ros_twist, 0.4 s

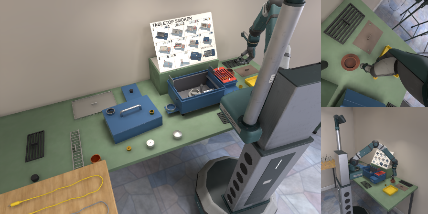R 541 -203 141, 0 62 -78, -9 -78 -62, 0, tips 52 41 119, 21 47 121, 5 41 112. Base. Camera -532 672 960, 70 -18 -69, -28 -96 -3

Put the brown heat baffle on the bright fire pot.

twist: {linear: {x: 0.089, y: -0.186, z: -0.084}, angular: {x: -0.04, y: -0.07, z: 0.10}}
gripper: {position: 0.000}
thumb: {thumb_x: 0.000, thumb_y: 0.000, thumb_z: 0.000}
index: {index_x: 0.000, index_y: 0.000, index_z: 0.000}
middle: {middle_x: 0.000, middle_y: 0.000, middle_z: 0.000}
cmd_vel: {linear: {x: 0.000, y: 0.000}, angular: {z: 0.000}}
